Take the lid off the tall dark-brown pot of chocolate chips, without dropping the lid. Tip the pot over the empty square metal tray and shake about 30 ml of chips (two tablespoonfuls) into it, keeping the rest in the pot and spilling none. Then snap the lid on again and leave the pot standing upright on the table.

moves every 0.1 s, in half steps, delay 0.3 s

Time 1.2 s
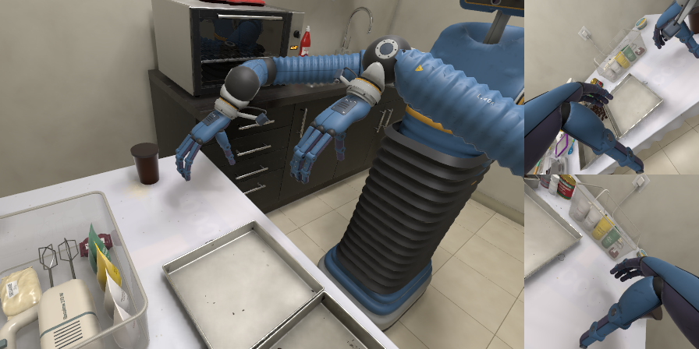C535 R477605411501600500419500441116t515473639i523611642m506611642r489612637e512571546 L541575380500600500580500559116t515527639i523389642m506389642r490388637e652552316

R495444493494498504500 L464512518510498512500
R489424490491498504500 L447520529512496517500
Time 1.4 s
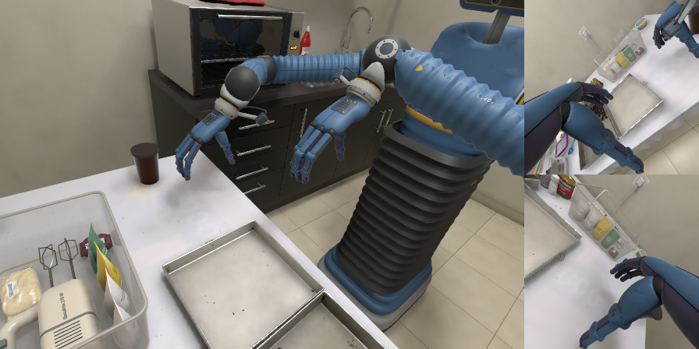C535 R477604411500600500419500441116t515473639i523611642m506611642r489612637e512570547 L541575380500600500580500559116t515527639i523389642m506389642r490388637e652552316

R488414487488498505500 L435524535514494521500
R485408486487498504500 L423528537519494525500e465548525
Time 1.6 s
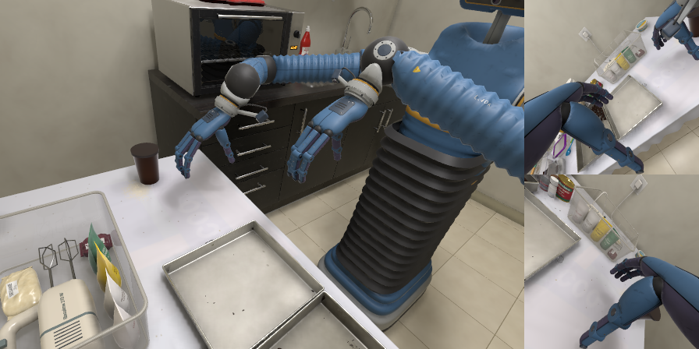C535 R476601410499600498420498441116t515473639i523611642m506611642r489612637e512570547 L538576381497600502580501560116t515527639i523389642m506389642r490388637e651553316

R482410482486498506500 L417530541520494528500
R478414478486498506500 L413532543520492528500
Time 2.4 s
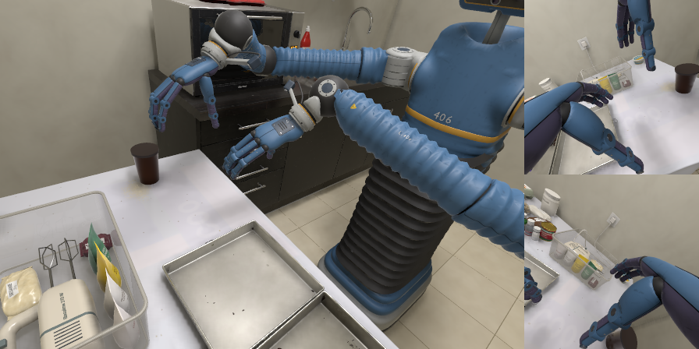C535 R466568401492597479422480441116t515473639i523611642m506611642r489612637e510560542 L501589399462589525572511568116t515527639i523389642m506389642r490388637e636574329

L412538545519492530500e461570568
L414540546519492530500e463572573
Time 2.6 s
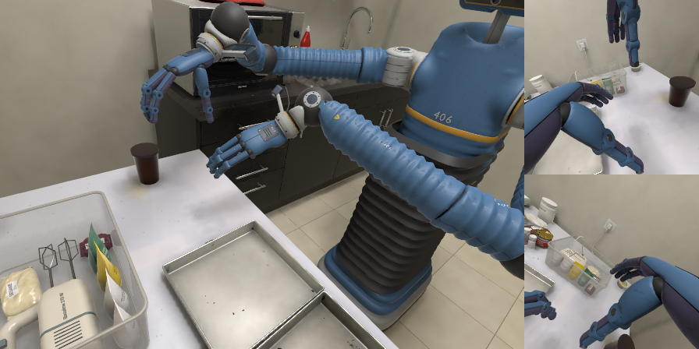C535 R463564399491596475423477441116t515473639i523611642m506611642r489612637e510559540 L491593404453583530569513571116t515527639i523389642m506389642r490388637e632580334

L416542547520494528500e462572579
L416546547520494528500e462570588
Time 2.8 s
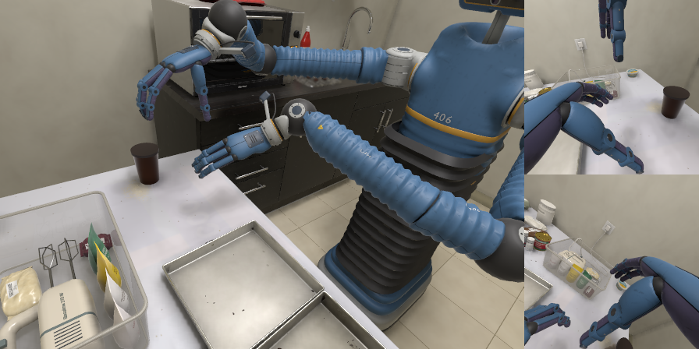C535 R462562398490596474423476441116t515473639i523611642m506611642r489612637e510559539 L480597409445576534566514574116t515527639i523389642m506389642r490388637e627587340

L417550545518492527500e463568595
L419550544517492524500e464562603
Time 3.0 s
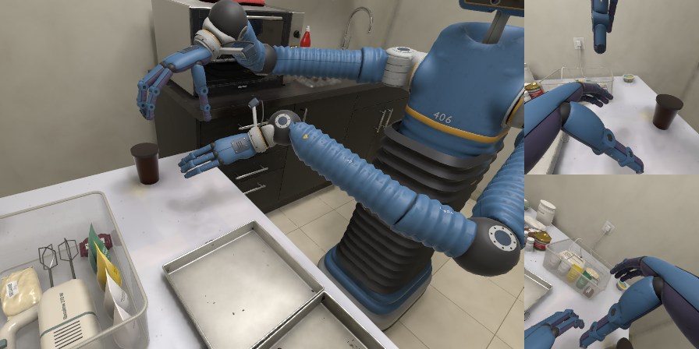C535 R462562398490596474423476441116t515473639i523611642m506611642r489612637e510559540 L470601415437568538563516576116t515527639i523389642m506389642r490388637e623594347

L424550544515494523500e461542595
L434544538514494521500e460510574
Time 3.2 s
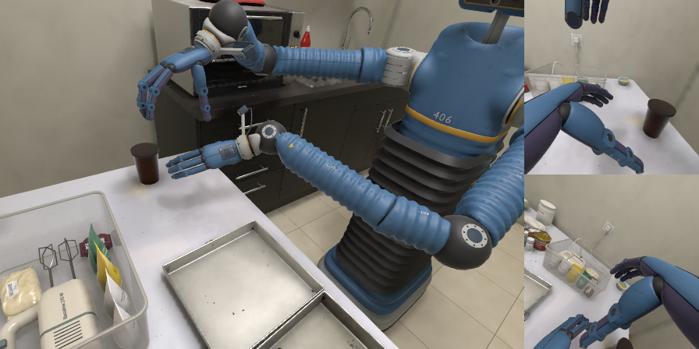C535 R462562398490596474423476441116t515473639i523611642m506611642r489612637e510559540 L460606420430559541560516579116t515527639i523389642m506389642r490388637e619601356

L446538531512494517500e461490559
L460526522509496513500e467482548
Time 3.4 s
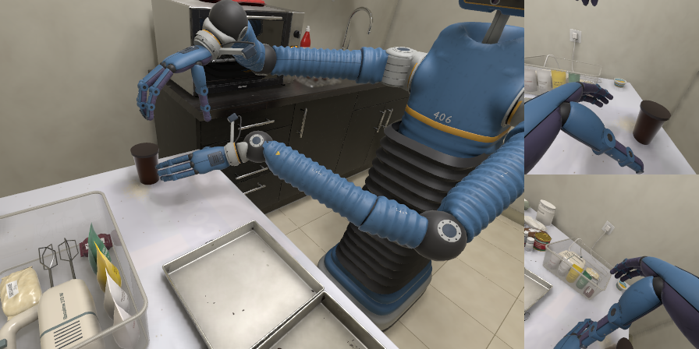C535 R462562398490596474423476441116t515473639i523611642m506611642r489612637e510559539 L451612425425551543557516581116t515527639i523389642m506389642r490388637e616607366

L474516516506496510500e474484538
L487506507e483490525
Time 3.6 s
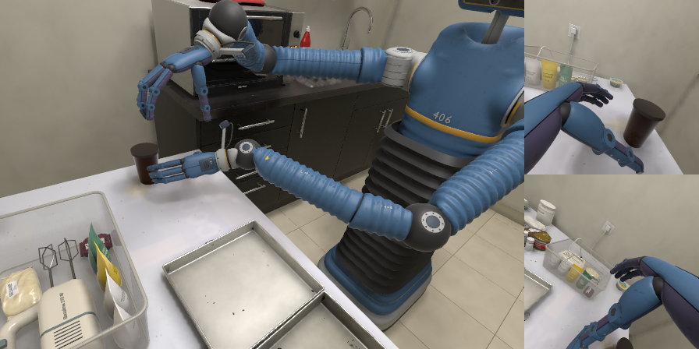C535 R462563398490596474423476441116t515473639i523611642m506611642r489612637e510559539 L444617429421543544554516583116t515527639i523389642m506389642r490388637e612608373

hold
hold
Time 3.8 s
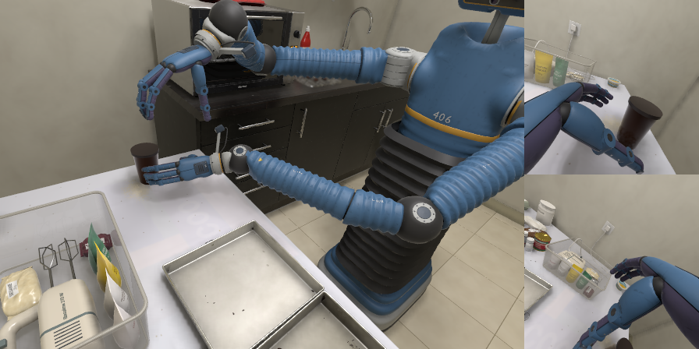C535 R462562398490596474423476441116t515473639i523611642m506611642r489612637e510559539 L439619431419538544553516584116t515527639i523389642m506389642r490388637e608607377

L503494499
hold
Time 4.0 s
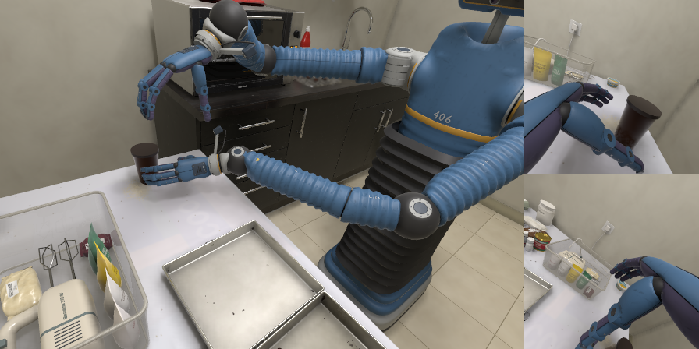C535 R463562398490596474423476441116t515473639i523611642m506611642r489612637e510559539 L438620432418537544552516584116t515527639i523389642m506389642r490388637e607605379

hold
hold
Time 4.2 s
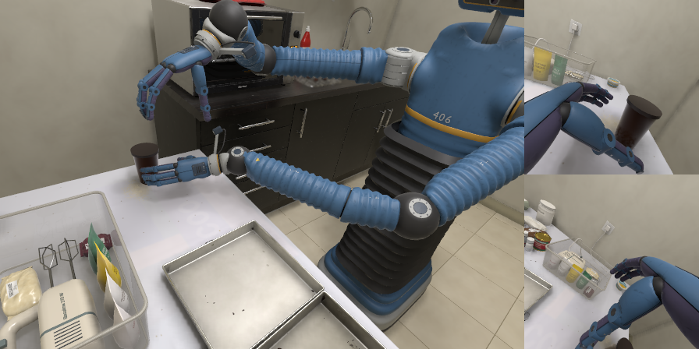C535 R462562398490596474423476441116t515473639i523611642m506611642r489612637e510559539 L438620432418537543552516584116t515527639i523389642m506389642r490388637e607605379

hold
R505494498 L504494500
R505492498 L505490498
R505492498
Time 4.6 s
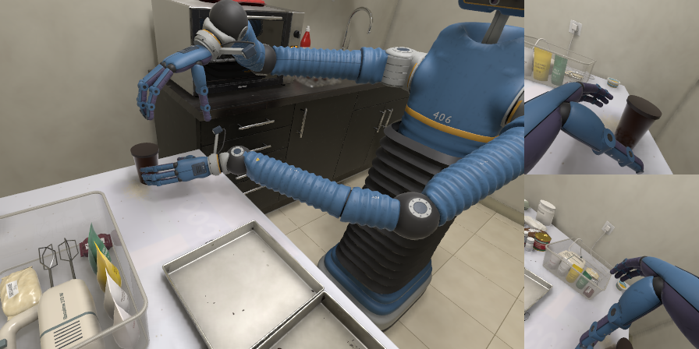C535 R462562398490596474423476441116t515473639i523611642m506611642r489612637e510559539 L438620432418537543552516584116t515527639i523389642m506389642r490388637e607605379

hold
hold
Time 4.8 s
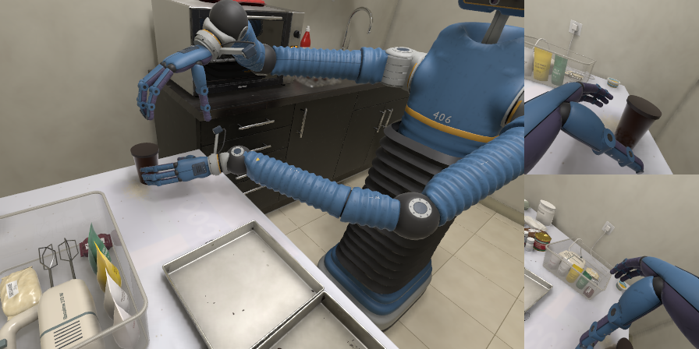C535 R463562398490596474423476441116t515473639i523611642m506611642r489612637e510559539 L438620432418537543551516584116t515527639i523389642m506389642r490388637e607605379

L501498503
L488504510t500497501i500504500m500504500r500504500e482484522
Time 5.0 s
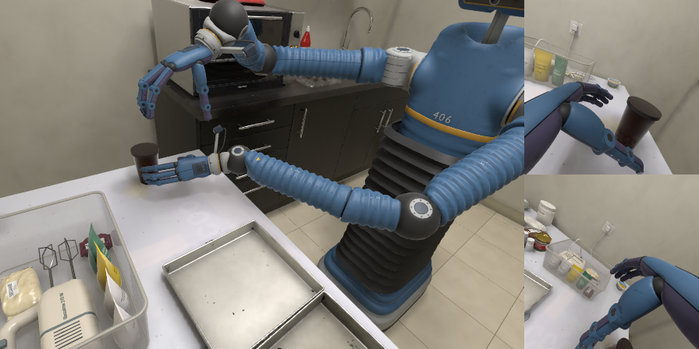C535 R463562398490596474423476441116t515473639i523611642m506611642r489612637e510559539 L438619431418537543551516584116t515527639i523389642m506389642r490388637e607605379

L473510518t500494502i500507500m500507500r500507500e468466536
L462512526t500491502i500510500m500510500r500510500e459454551
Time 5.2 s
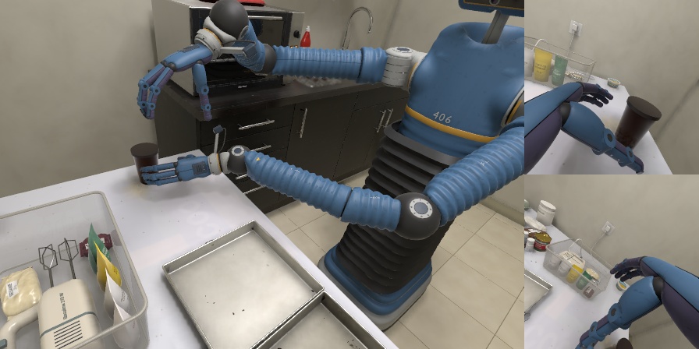C535 R463562398490596474423476441116t515473639i523611642m506611642r489612637e510559539 L438620432418537543551516584116t515527639i523389642m506389642r490388637e607605379

L458514530t500490501i500510500m500510500r500510500e458460569
L458510526500500500500t500492503i500510500m500510500r500510500e462476579
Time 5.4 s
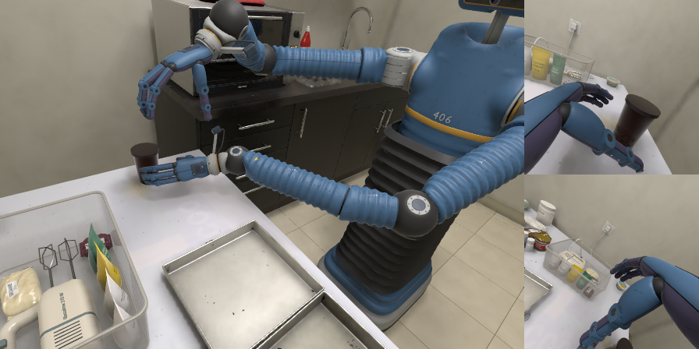C535 R463562398490596474423476441116t515473639i523611642m506611642r489612637e510559539 L436621433418537544552516584116t515525640i523392642m506392642r490391637e606604380

L464506522t500492501i500510500m500510500r500510500e468486580
L475502519t500489500i500510500m500510500r500510500
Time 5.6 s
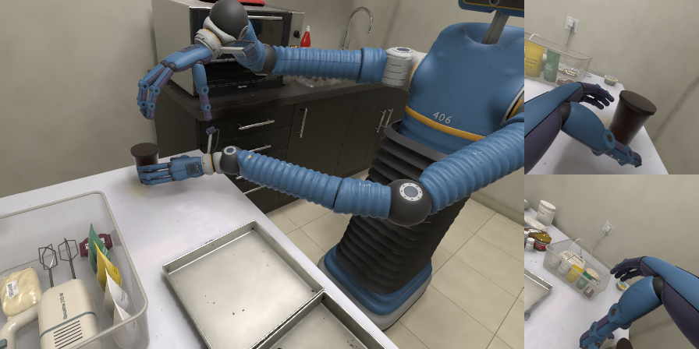C535 R463562398490596474423476441116t515473639i523611642m506611642r489612637e510559539 L430623437418537544552516584101t515516641i523401642m506400642r490400637e599597388

L485496512t500493498i500499500m500511500r500510500
L495494506t499497499i500496500m500511500r500510500
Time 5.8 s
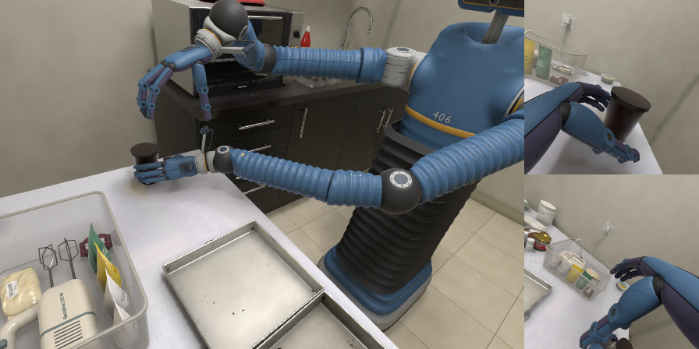C535 R463562398490596474423476441116t515473639i523611642m506611642r489612637e510559539 L426625439418537544552515584090t515512643i523407642m506407642r490406637e596596394

Lt500497497m500510500r500510500
Lt500499499i500501500m501500500r500501500
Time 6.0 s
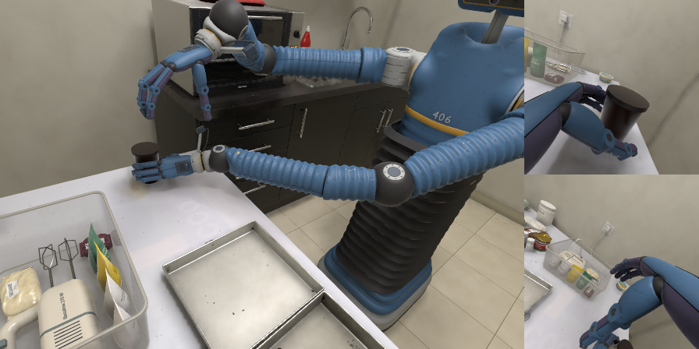C535 R463562398490596474423476441116t515473639i523611642m506611642r489612637e510558539 L424625441418537544552515584079t515506643i523412642m506412642r490412637e596595397

Lt500490504i500507500m500504498
Lt500478506i499514499m500508497
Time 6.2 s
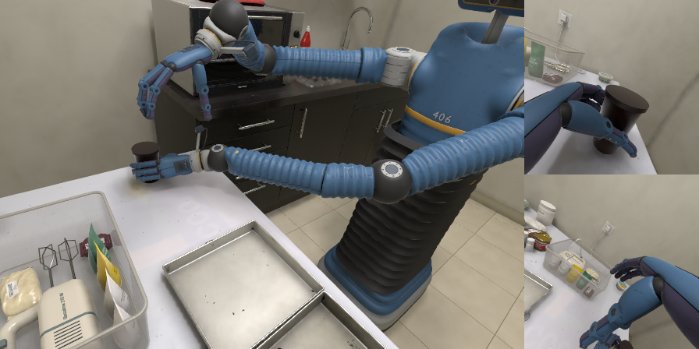C535 R463562398490596474423476441116t515473639i523611642m506611642r489612637e510558539 L423625441418537544552515584081t515508642i523407642m506417643r490418637e595595399

Lt501471505i499517498m500512497r500505499
Li499514499m500514497r500507499
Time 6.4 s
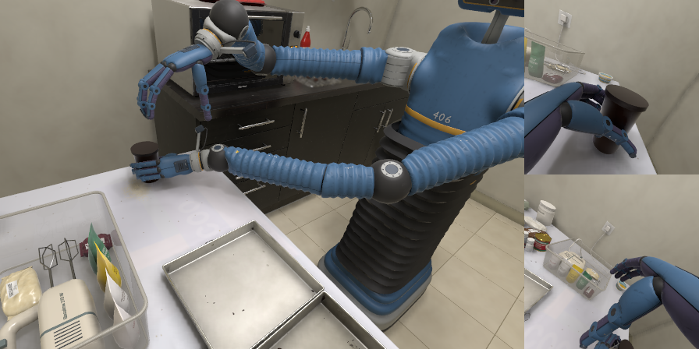C535 R463562398490596474423476441116t515473639i523611642m506611642r489612637e510558539 L423625441418537544552515584081t515508641i523408642m506416643r490418638e595595399

L503494499i499515499m500515497
Lt500478502r500507499
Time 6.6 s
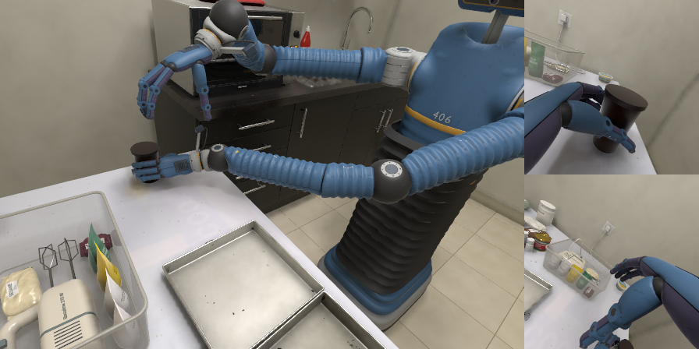C535 R463562398490596474423476441116t515473639i523611642m506611642r489612637e510558539 L423625441418537544552515584071t515501645i523413642m506416642r490417637e595595399

Lm500515496
Lt500477502
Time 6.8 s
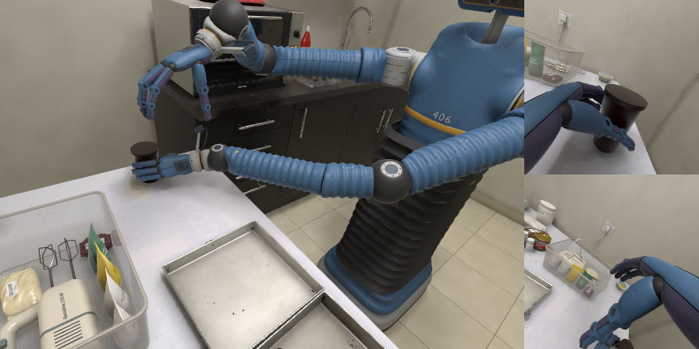C535 R463562398490596474423476441116t515473639i523611642m506611642r489612637e510558539 L423625441418537544552515584069t515499645i523414642m506416642r489419637e595595399

hold
L505492498
L510480489500502500500r501505499
R501496498 L518468478
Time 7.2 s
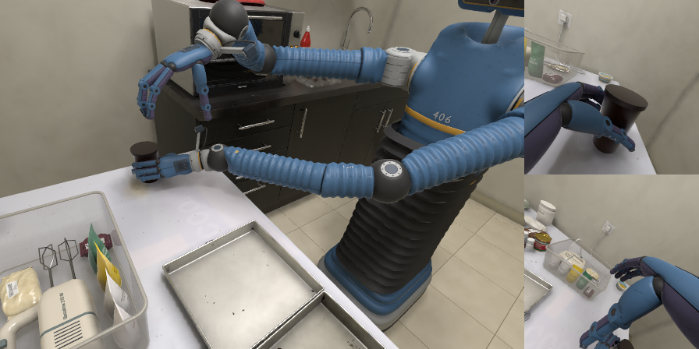C535 R463562398490596474423476441116t515473639i523611642m506611642r489612637e510558539 L423625441418537544552515584069t515500645i522414642m506417643r489419637e595595399

R488498492 L530462459499504502500e515490445
R475504487 L541464442500506500500e524492422
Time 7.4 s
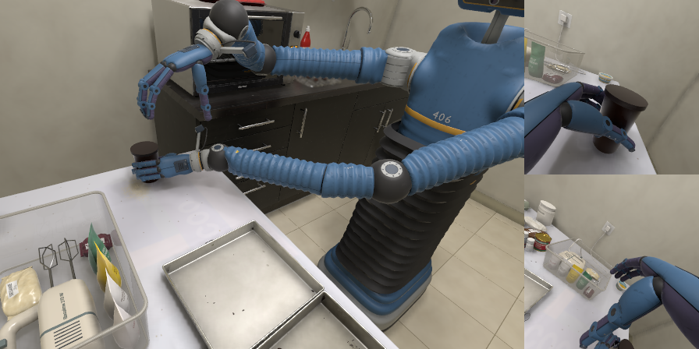C535 R463562398490596474423476441116t515473639i523611642m506611642r489612637e510558539 L423625441418537544552515584070t515500645i522414642m506417643r489419637e595595399

R473524486 L549474426500506500500e534496412
R482546491 L553486422500508500500e540502413
